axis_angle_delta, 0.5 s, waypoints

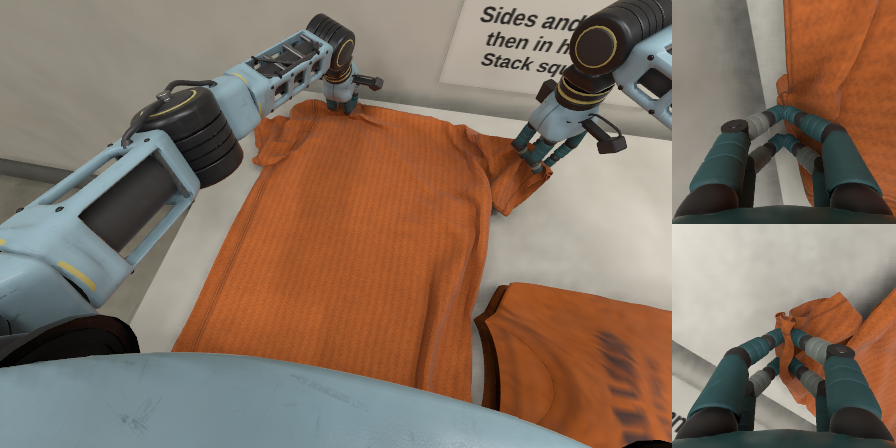R 554 -260 896, 9 -15 -98, -54 82 -17, 0, tips 19 -5 132, 19 11 132, -19 9 132, -19 -6 132. L 731 114 817, 48 -7 -88, -87 12 -48, 0, tips 18 5 130, 19 -5 131, -19 -5 132, -19 5 131. Base. Head 12 60. Camera 119 12 1309, 48 10 -87, 20 -98 0

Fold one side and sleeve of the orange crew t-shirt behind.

right position: 3.2 -3.1 -0.8; rotation: 0.02 -0.02 1.00 19.0; thumb: 0.0 2.3 -1.5; index: 0.0 -3.4 -2.1; middle: 0.0 -3.4 -2.2; ring: 0.0 3.3 -2.3
left position: 0.0 0.0 -0.1; rotation: -0.99 0.14 0.03 0.1; thumb: 0.0 -1.9 -1.1; index: 0.0 3.1 -2.2; middle: 0.0 3.2 -2.2; ring: 0.0 -3.1 -2.2
base: 0.0 0.0 0.0
head: -0.1 0.0
